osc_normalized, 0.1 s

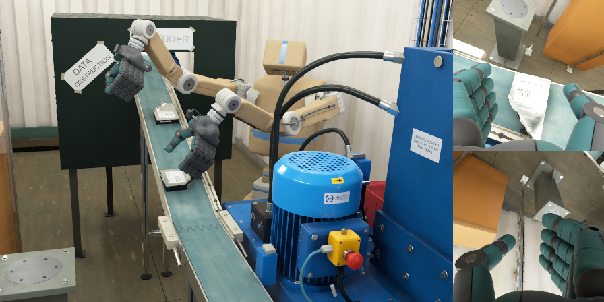R 798 -418 398, 52 -12 -84, 25 97 2, 45, tips 0 -38 181, 43 33 184, 14 33 184, -14 33 184, -43 33 184. L 838 -92 193, 44 -46 -77, -44 -86 26, 127, tips 0 78 180, 43 -74 183, 14 -74 183, -14 -74 183, -43 -74 183. Camera 2260 835 742, -85 -44 -29, -47 88 3

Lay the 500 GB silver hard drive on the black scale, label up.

[0.000, 0.000, 0.000, 0.000, 0.000, 0.000, 0.43, 0.000, 0.000, 0.000, 0.000, 0.000, 0.000, 0.000, 0.000, 0.000, 0.000, 0.000, 0.000, 0.000, 0.000, 0.000, 0.014, -0.050, -0.033, 0.050, -0.064, -0.072, -0.61, 0.000, 0.000, 0.000, 0.000, 0.000, 0.000, 0.000, 0.000, 0.000, 0.000, 0.000, 0.000, 0.000, 0.000, 0.000]
